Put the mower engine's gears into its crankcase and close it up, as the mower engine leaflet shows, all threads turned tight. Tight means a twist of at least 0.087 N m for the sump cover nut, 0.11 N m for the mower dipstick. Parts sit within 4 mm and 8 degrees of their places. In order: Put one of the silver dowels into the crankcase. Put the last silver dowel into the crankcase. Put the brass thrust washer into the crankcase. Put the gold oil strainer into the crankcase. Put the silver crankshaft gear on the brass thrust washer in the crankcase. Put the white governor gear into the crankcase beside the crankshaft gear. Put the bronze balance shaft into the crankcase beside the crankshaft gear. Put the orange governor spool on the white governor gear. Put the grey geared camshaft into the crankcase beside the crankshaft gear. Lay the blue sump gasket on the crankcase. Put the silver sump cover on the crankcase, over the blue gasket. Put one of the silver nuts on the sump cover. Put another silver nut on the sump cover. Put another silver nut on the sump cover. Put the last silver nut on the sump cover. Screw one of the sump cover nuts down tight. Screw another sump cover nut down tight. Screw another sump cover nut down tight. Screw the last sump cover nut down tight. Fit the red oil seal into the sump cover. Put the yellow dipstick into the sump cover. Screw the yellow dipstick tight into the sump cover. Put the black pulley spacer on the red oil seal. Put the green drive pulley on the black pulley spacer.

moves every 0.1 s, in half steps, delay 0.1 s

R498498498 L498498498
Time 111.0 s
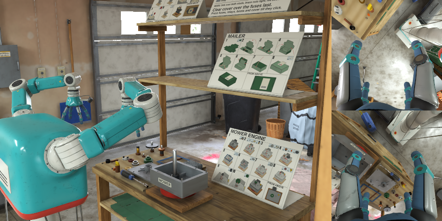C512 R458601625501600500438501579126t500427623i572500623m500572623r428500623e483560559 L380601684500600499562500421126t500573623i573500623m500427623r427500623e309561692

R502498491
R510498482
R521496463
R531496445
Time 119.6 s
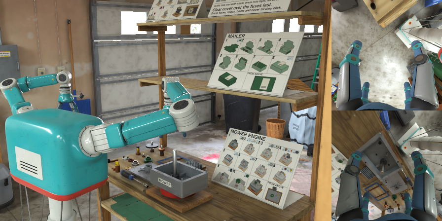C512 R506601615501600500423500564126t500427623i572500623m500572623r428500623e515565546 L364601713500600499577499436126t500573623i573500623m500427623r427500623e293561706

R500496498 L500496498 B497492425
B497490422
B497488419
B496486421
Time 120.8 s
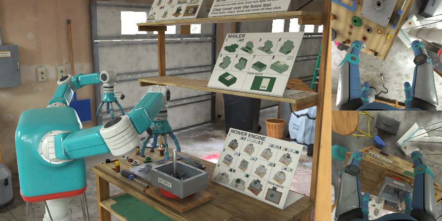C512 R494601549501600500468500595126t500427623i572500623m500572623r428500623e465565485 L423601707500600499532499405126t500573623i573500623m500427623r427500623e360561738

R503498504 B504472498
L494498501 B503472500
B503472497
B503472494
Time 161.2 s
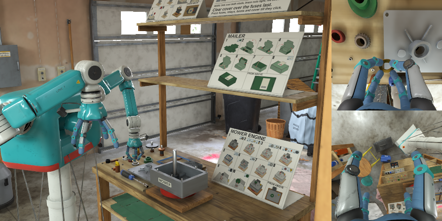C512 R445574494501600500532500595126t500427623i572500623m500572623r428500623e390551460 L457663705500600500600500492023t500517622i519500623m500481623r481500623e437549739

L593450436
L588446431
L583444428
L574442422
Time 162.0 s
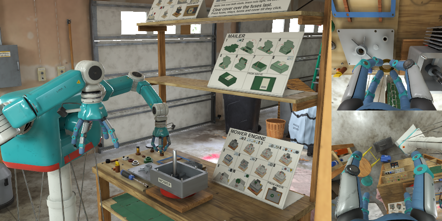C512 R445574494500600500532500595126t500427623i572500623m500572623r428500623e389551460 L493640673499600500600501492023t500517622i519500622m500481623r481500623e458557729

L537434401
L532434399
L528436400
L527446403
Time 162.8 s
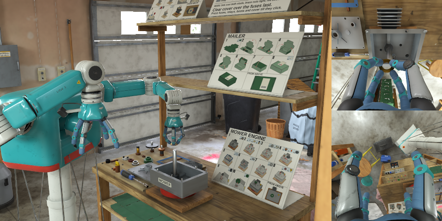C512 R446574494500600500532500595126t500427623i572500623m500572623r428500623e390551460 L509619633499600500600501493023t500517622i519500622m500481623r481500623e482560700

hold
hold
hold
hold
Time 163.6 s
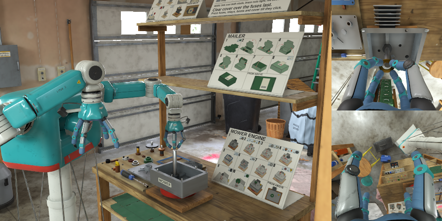C512 R446574494500600500532500595126t500427623i572500623m500572623r428500623e390551460 L509623632499600500600501493023t500517622i519500622m500481623r481500623e482562699

hold
hold
L498500498
L499506494
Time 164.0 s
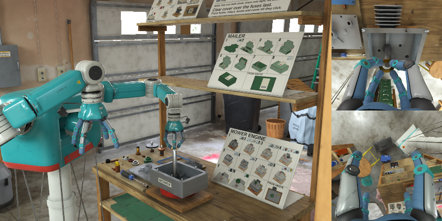C512 R446574494500600500532500595126t500427623i572500623m500572623r428500623e390551460 L509623632499600500600501493023t500517622i519500622m500481623r481500623e482562699

L499510496
L498512500
L498514502
L498518500
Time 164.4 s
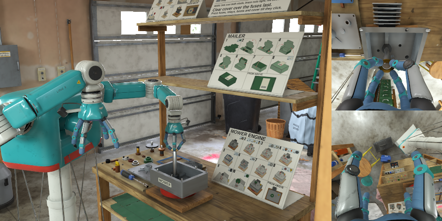C512 R446574494500600500532500595126t500427623i572500623m500572623r428500623e390551460 L509625631499600500600501493023t500517622i519500622m500481623r481500623e482563698

L498524500
L498530500
L498536500
L498538500
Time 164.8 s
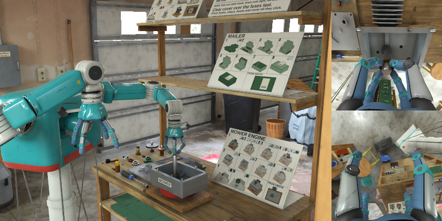C512 R445574494500600500532500595126t500427623i572500623m500572623r428500623e390551460 L509631631499600500600501493023t500517622i519500622m500481623r481500623e482566698

L498536500
L498532500
L498528500
L498524500
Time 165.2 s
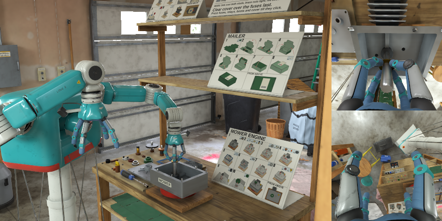C512 R445574494500600500532500595126t500427623i572500623m500572623r428500623e390551460 L509639631499600500600501493023t500517622i519500622m500481623r481500623e483570697

L498518500
L500514500
hold
hold
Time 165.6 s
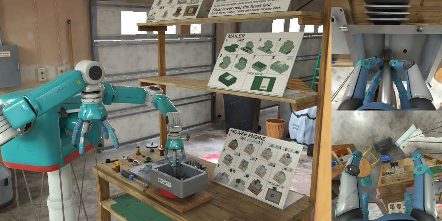C512 R445574494500600500532500595126t500427623i572500623m500572623r428500623e390551460 L509644631499600500600501493023t500517622i519500622m500481623r481500623e482573696

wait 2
Lt500492497i488500495
Lt500497498i493500497m500507497r507500497
Lt500506500i503500499m500497499r497500499
L498498500t500512500i510500500m500490500r490500500
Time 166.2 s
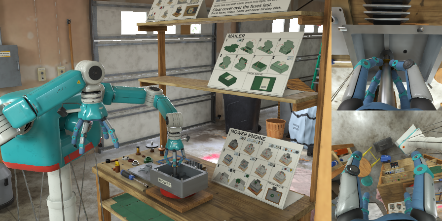C512 R445574494500600500532500595126t500427623i572500623m500572623r428500623e390551460 L509645631499600500600501493023t500517623i519500623m500481623r481500623e482573696

Lt500513501i511500501m500488501r488500501
hold
Lm500495501r495500501
hold
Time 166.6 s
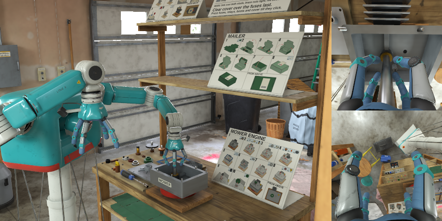C512 R445574494500600500532500595126t500427623i572500623m500572623r428500623e390551460 L509645631499600500600501493044t500529623i529500623m500472623r471500623e482573696

L498492500
L498468500
L498436500
L498408502
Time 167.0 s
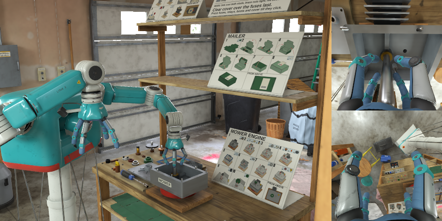C512 R446574494500600500532500595126t500427623i572500623m500572623r428500623e390551460 L509642631499600500600501493047t500530623i530500623m500470623r470500623e482572696

L496396509
L490420539
L484458573
L478494601
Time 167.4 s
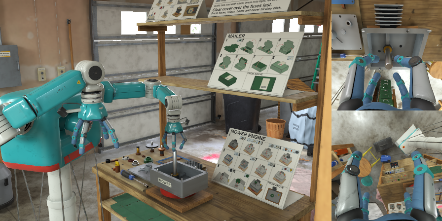C512 R445574494500600500532500595126t500427623i572500623m500572623r428500623e390551460 L508623634499600500600500493047t500531623i530500623m500470623r470500623e481562701

L474516613e440478588
L475526615e433478583
L474528613e429474574
L472528612
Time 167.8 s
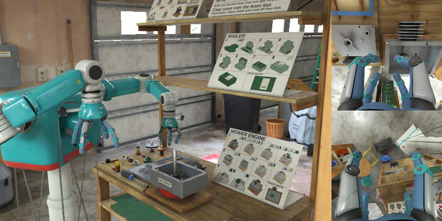C512 R445574494501600500532500595126t500427623i572500623m500572623r428500623e389550460 L503625658500600500600500493047t500531623i530500623m500470623r470500623e468557720

L472526614
L468526615502502500500
L464528614
L463528610500500500500
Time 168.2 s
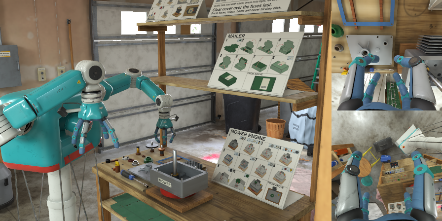C512 R445574494500600500532500595126t500427623i572500623m500572623r428500623e390551460 L496632683499600500600501493047t500531623i530500623m500470623r470500623e451551732

L461526610
L457526609
L455528607
L452528606
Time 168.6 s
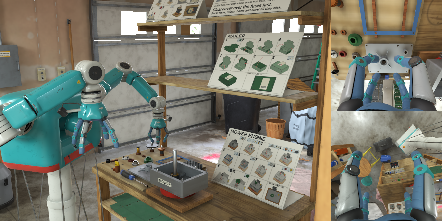C512 R445574494500600500532500595126t500427623i572500623m500572623r428500623e390551460 L487638707500600500600500493047t500531623i530500623m500470623r470500623e437542737

L452526606
L450526604
L446528605
L446528603
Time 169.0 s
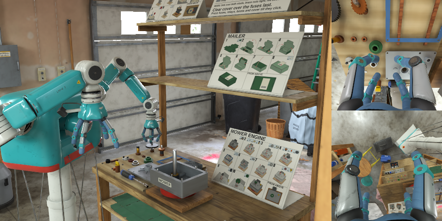C512 R445574494500600500532500595126t500427623i572500623m500572623r428500623e390551460 L476644730500600500600500493047t500531623i530500623m500470623r470500623e429536738

L446526603
L446526603
L446528603
L449526598
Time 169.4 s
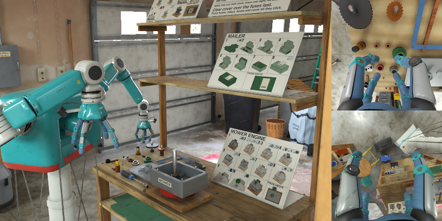C512 R445574494500600500532500595126t500427623i572500623m500572623r428500623e390551460 L463651752500600501600500493047t500531623i530500623m500470623r470500623e427536738

L455524587
L467528560
L482532532
L493520514
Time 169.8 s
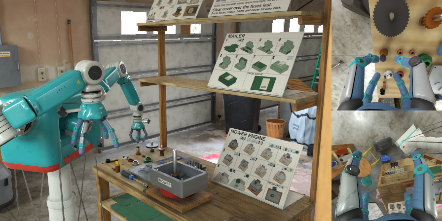C512 R445574494500600500532500595126t500427623i572500623m500572623r428500623e390551460 L453657771500600501600501493047t500531623i530500623m500470623r470500623e430542739

hold
hold
hold
hold
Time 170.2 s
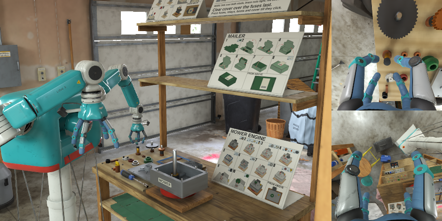C512 R445574494500600500532500595126t500427623i572500623m500572623r428500623e390551460 L452660772499600501600501492047t500531623i530500623m500470623r470500623e431545740

hold
L500500498
hold
L500498498
hold
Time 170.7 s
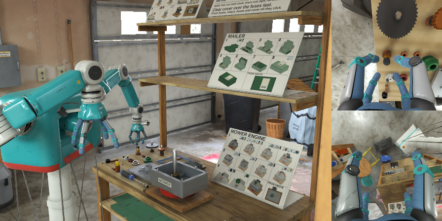C512 R445574494500600500532500595126t500427623i572500623m500572623r428500623e390551460 L453660772499600501600501493047t500531623i530500623m500470623r470500623e431545740

hold
L498514500498500500500t500496500i495500500m500505500r505500500
L496530501t500495500m500506500r506500500
L498532500498502500500i495500500
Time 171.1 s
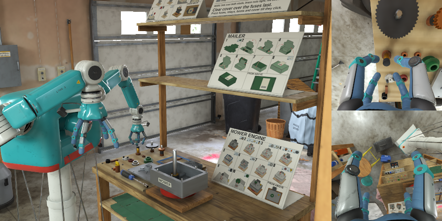C512 R445574494500600500532500595126t500427623i572500623m500572623r428500623e390551460 L452662772499600500600501493044t500529623i529500623m500472623r471500623e432546740

L500526500t500495500i494500500m500506500r506500500
L498514500t500497500i498500500m500502500r502500500
Lt500496499i494500498m500506498r506500498
L500498500t500498500i498500500m500501500r501500500
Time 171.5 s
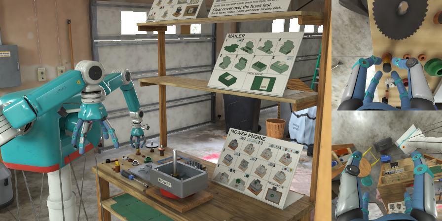C512 R445574494500600500532500595126t500427623i572500623m500572623r428500623e390551460 L452667772499600500600501492033t500524623i524500623m500477623r477500623e435551740

Lt500498499i495500498m500505498r505500498
Lt500498501i498500501m500502501r502500501
Lt500496500i496500500m500504500r504500500
Li497500501m500503501r503500501
Lt500495500i496500500m500505500r505500500
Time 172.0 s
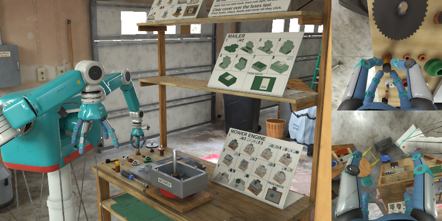C512 R445574494500600500532500595126t500427623i572500623m500572623r428500623e390551460 L452667772499600500600501492025t500520623i519500623m500481623r481500623e435551740

Lt500496500i495500500m500505500r505500500
Lt500496500i495500500m500505500r505500500
Lt500496500i495500500m500505500r505500500
Lt500498499i497500498m500503498r504500498
Lt500494496i490500494m500511494r511500494
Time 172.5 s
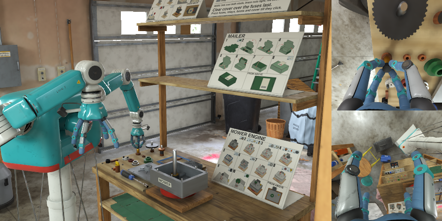C512 R445574494500600500532500595126t500427623i572500623m500572623r428500623e390551460 L452667772499600500600501492016t500515623i515500624m500486624r486500624e435551740

Lt500489493i483500489m500518489r518500489
L500494500t500487493i481500489m500519488r519500488
L500468498t500488494m500518489
L506440489r518500489
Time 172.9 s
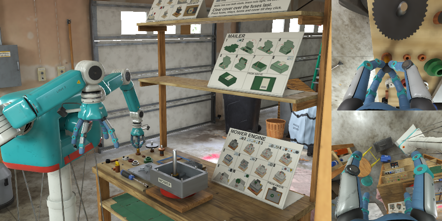C512 R445574494500600500532500595126t500427623i572500623m500572623r428500623e390551460 L452667772499600500600501492013t500514622i514500622m500487622r487500623e435551740

L523438454
L543448420
L555458401
L557466398
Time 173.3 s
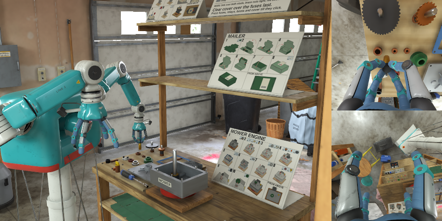C512 R445574494500600500532500595126t500427623i572500623m500572623r428500623e390551460 L458655762500600500600500492013t500514622i514500622m500487622r487500622e428540739

L558468396
L558468396
L558468394
L558468394
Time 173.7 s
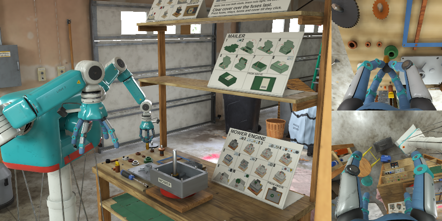C512 R445574494500600500532500595126t500427623i572500623m500572623r428500623e390551460 L471649740499600500600501492013t500514622i514500622m500487622r487500622e428537738

L558468396500498500500
L558468396
L558468394
L558468394
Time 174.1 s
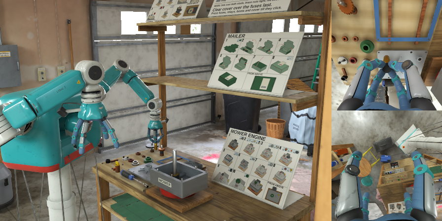C512 R445574494500600500532500595126t500427623i572500623m500572623r428500623e390551460 L485642717499600500600501492013t500514622i514500622m500487622r487500622e434541737

L556468395e565538480
L556468397
L558468394
L554470393
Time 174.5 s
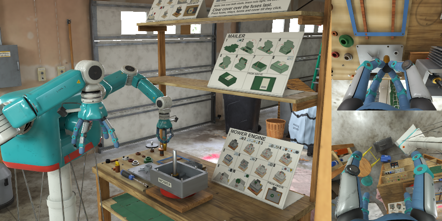C512 R445574494501600500532500595126t500427623i572500623m500572623r428500623e390551460 L499635694499600499600501493013t500514622i514500622m500487622r487500622e448549734

L551468391500500498500
L551468390
L549470390
L546470388
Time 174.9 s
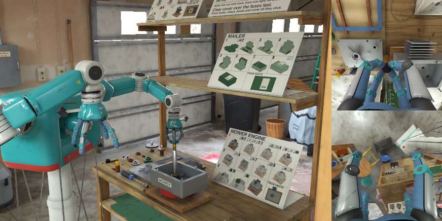C512 R445574494500600500532500595126t500427623i572500623m500572623r428500623e389551460 L511629670500600499600500493013t500514622i514500622m500487622r487500622e465558723

L542470387e565514411
L538472386e560506404
L529476382
L517478382
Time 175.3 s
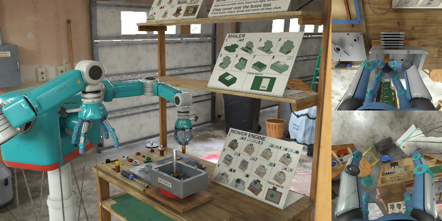C512 R446574494501600500532500595126t500427623i572500623m500572623r428500623e389550460 L522624645499600499600501493013t500514622i514500622m500487622r487500622e480561704

L496484382
L476498384500498498500
L466526393
L465554409
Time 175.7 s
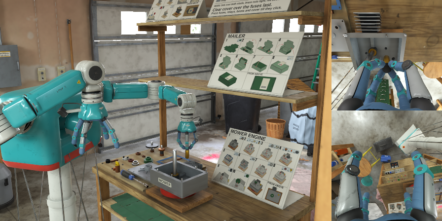C512 R446574494500600500532500595126t500427623i572500623m500572623r428500623e389550460 L522621619499600499600500493013t500514622i514500622m500487622r487500622e488563682

L476580442
L488594472
L494580493
L496556499
